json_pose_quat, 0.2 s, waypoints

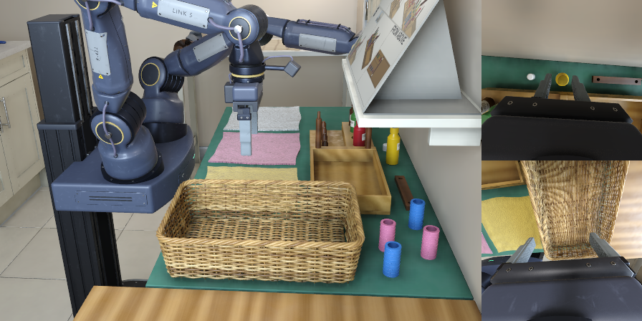R 400 -384 230, 0 0 -100, 0 -100 0, 110. L 747 42 127, 42 0 -91, 0 -100 0, 40. Base. Camera 523 -1398 611, -13 91 -39, 99 12 -4
{"right": {"position": [0.400, -0.384, 0.230], "rotation": [0.000, -1.000, 0.000, 0.001], "gripper": 0.110}, "left": {"position": [0.747, 0.042, 0.127], "rotation": [0.001, 0.977, 0.001, 0.214], "gripper": 0.040}, "base": [0.000, 0.000, 0.000]}

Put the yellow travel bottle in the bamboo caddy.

{"right": {"position": [0.401, -0.384, 0.230]}, "left": {"position": [0.749, 0.040, 0.111], "rotation": [0.001, 0.976, 0.000, 0.216]}}
